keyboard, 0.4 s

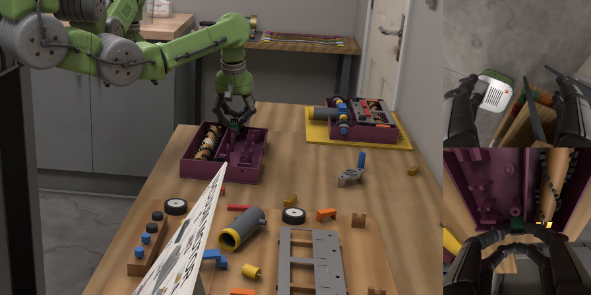R 55 466 1470, 9 94 33, -99 3 16, 15, tips 18 -15 145, 18 16 146, -18 4 141, -18 -5 141. L -262 467 1822, 0 100 0, 95 0 31, 126, tips 18 74 147, 18 -74 147, -18 -74 147, -18 74 147. Base. Camera 524, 1 35 94, 100 -4 0

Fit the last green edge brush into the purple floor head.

R> d2 f11 w3 k4 j3 x15
